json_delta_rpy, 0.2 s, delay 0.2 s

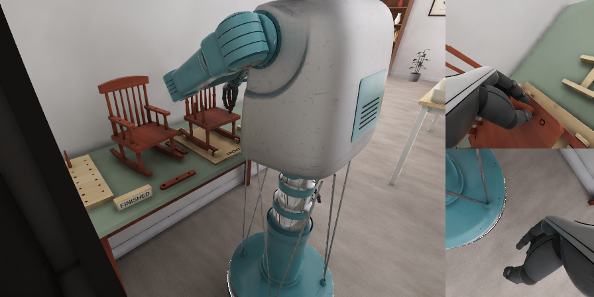R 35 -299 458, -66 -6 -75, 74 7 -67, 24, tips 15 19 124, 16 74 126, 6 43 74. L 430 -97 895, 0 0 -100, -97 26 0, 8, tips 15 -34 124, 24 -58 125, 6 -57 125. Base. Camera -308 646 1260, 63 -60 -49, -69 -73 0

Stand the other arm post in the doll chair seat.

{"right": {"grip": 0.26}, "left": {"grip": 0.15, "thumb": {"thumb_x": 0.0, "thumb_y": 2.1, "thumb_z": 0.1}, "index": {"index_x": 0.5, "index_y": -1.7, "index_z": -0.1}, "middle": {"middle_x": 0.0, "middle_y": -2.1, "middle_z": 0.0}}}
